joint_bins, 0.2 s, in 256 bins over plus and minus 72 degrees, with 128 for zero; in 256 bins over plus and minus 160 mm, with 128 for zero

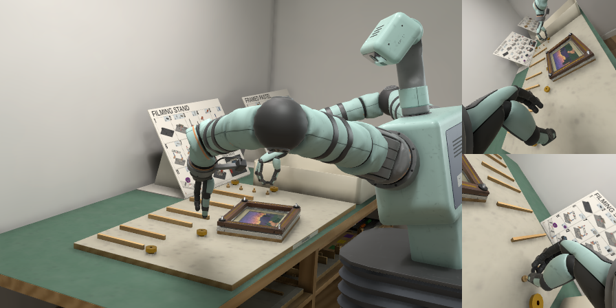R joints 86 81 -86 99 94 -40 28, 588 -296 59, 0 0 -100, 90 43 0, 10, tips 13 30 104, 18 52 105, 3 52 105. L joints 111 104 -106 123 124 -44 -9, 456 290 132, 0 0 -100, -65 76 0, 42, tips 13 -12 104, 18 -66 105, 3 -67 105. Torso joints 175. Base. Camera -304 1499 560, 49 -85 -20, -86 -50 4

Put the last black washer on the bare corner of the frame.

134 130 129 138 125 120 142 0 128 128 128 128 128 128 128 128 128 128 128 128 128 128 128 128 132 128 128 128 128 128 128 128 128 128 128 128 128 128
